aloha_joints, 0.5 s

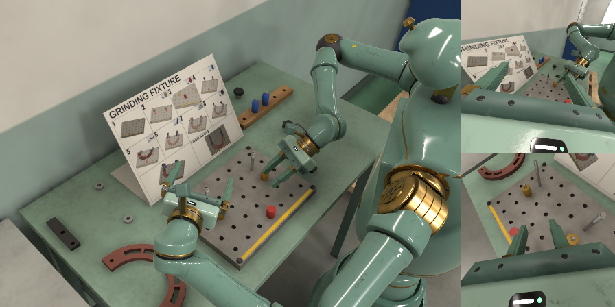R joints 97 16 -109 127 45 -73 -74, 405 82 105, 51 56 -64, 74 -67 0, 43. L joints 38 65 -15 91 -56 84 -105, 495 309 283, 23 -97 -7, -96 -22 -16, 110. Torso joints 305. Base. Camera 192 858 960, 29 -66 -70, -90 -43 3
[0.658, 1.139, -0.261, 1.595, -0.983, 1.465, -1.834, 1.00, 1.701, 0.278, -1.907, 2.220, 0.790, -1.271, -1.287, 0.39, 0.305, 0.000, 0.000, 0.000]

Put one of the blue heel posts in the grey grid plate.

[0.659, 1.139, -0.262, 1.595, -0.984, 1.465, -1.833, 1.00, 1.776, 0.607, -1.928, 2.341, 0.828, -1.301, -1.252, 0.39, 0.306, 0.000, 0.000, 0.000]
